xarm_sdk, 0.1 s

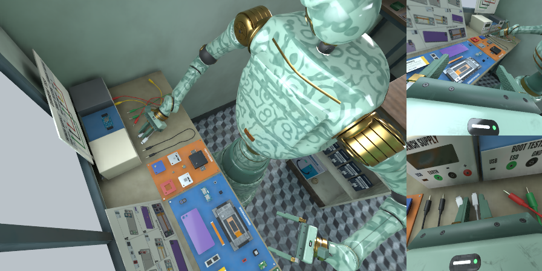R 482 -335 15, 83 4 -56, 6 -100 1, 21. L 263 330 176, 54 -79 -29, -82 -58 3, 110. Base. Camera 536 181 961, -29 -34 -90, -84 54 7
right.set_servo_cartesian([481.5, -335.1, 15.0, 179.5, -56.3, 3.6])
right.set_gripper_position(164)
left.set_servo_cartesian([263.1, 329.9, 176.1, 173.4, -72.8, -48.6])
left.set_gripper_position(850)
base.move(0.0, 0.0, 0.0)

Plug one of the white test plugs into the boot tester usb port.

right.set_servo_cartesian([481.1, -335.7, 12.7, 179.2, -55.9, 3.7])
right.set_gripper_position(2)
left.set_servo_cartesian([263.4, 329.6, 176.1, 173.5, -72.8, -48.6])
base.move(0.1, 0.0, 0.0)
